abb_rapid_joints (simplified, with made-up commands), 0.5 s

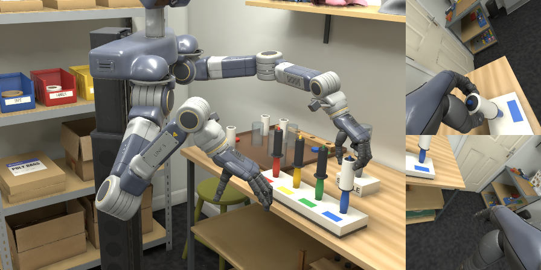R joints 92 53 -46 114 65 -102 -6, 363 -436 216, 0 0 -100, 100 0 0, 96, tips 15 -12 123, 21 106 124, 4 106 125, -13 107 122, -28 104 102. L joints -6 95 -94 45 84 -56 23, 640 -126 203, -2 -1 -100, -85 53 1, 32, tips 15 -22 124, 24 -69 126, 6 -70 125, -10 -43 56, -22 -42 51. Torso joints 586. Base. Camera 454 -1413 731, -18 92 -34, 98 19 1
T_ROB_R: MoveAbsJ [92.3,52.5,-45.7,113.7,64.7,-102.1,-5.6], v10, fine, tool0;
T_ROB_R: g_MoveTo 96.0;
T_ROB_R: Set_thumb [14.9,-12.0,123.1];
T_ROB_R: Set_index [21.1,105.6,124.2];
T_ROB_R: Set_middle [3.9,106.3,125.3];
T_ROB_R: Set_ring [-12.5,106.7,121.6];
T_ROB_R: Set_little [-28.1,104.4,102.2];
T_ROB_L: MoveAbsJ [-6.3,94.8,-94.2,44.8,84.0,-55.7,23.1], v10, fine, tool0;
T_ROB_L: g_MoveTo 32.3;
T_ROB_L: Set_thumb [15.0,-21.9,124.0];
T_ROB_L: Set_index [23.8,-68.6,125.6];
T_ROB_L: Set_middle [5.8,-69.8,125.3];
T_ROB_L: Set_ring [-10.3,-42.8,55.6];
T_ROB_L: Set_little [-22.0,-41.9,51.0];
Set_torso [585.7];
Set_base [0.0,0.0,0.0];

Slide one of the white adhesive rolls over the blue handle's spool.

T_ROB_L: MoveAbsJ [-6.5,94.9,-94.0,44.5,84.1,-56.0,22.9], v10, fine, tool0;
T_ROB_L: g_MoveTo 41.5;
T_ROB_L: Set_thumb [14.7,-16.5,124.3];
T_ROB_L: Set_index [24.0,-73.7,125.7];
T_ROB_L: Set_middle [5.8,-74.8,125.4];
T_ROB_L: Set_ring [-10.6,-42.3,55.9];
T_ROB_L: Set_little [-21.6,-41.9,51.1];
Set_base [-0.2,0.0,0.0];
